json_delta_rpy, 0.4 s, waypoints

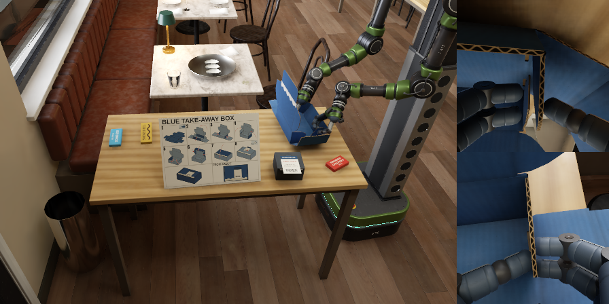R 568 -111 36, 64 -10 -76, -7 -100 6, 0, tips 0 -7 127, 12 8 129, -12 7 131. L 496 125 65, 64 6 -77, -3 100 5, 17, tips 0 18 129, 12 -17 131, -12 -17 131. Base. Camera 1266 1472 1173, -18 -74 -65, -98 21 3

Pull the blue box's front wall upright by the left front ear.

{"right": {"position": {"x": -1.5, "y": 0.0, "z": -5.8}, "rotation": {"roll": 0.0, "pitch": 0.7, "yaw": 0.1}, "thumb": {"thumb_x": 0.0, "thumb_y": 8.2, "thumb_z": -4.0}, "index": {"index_x": 0.0, "index_y": -9.4, "index_z": -4.4}, "middle": {"middle_x": 0.0, "middle_y": -11.9, "middle_z": -9.8}}, "left": {"position": {"x": 2.5, "y": 0.2, "z": -3.5}, "rotation": {"roll": 0.0, "pitch": 0.1, "yaw": 0.0}, "grip": 0.02, "thumb": {"thumb_x": 0.0, "thumb_y": -7.9, "thumb_z": 0.0}, "index": {"index_x": 0.0, "index_y": 7.8, "index_z": 0.0}, "middle": {"middle_x": 0.0, "middle_y": 7.8, "middle_z": 0.0}}, "base": {"forward": 0.0, "left": 0.1, "turn_left": 0.0}}
